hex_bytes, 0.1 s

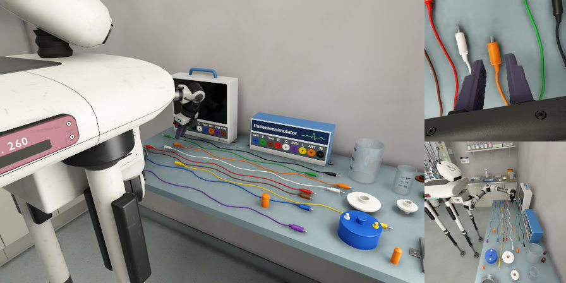R -154 479 1113, -36 91 21, 50 0 87, 24. Base. Camera 535, -1 42 91, 100 2 0

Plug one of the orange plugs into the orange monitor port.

800801824800800800C94800800800
